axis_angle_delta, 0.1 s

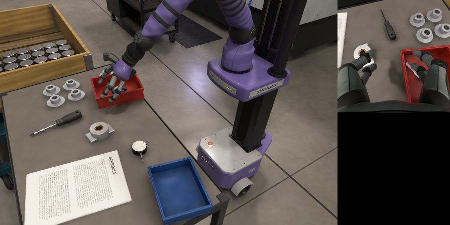R 698 -49 951, 64 -17 -75, -25 -97 0, 85, tips 18 -50 146, 18 50 146, -18 50 147, -18 -50 147. Camera 908 806 1555, -38 -66 -65, -86 50 0

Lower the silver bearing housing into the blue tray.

position: 2.4 3.1 -0.3; rotation: 0.05 0.22 0.97 9.4; gripper: 8.5; thumb: 0.0 0.0 0.0; index: 0.0 0.0 0.0; middle: 0.0 0.0 0.0; ring: 0.0 0.0 0.0
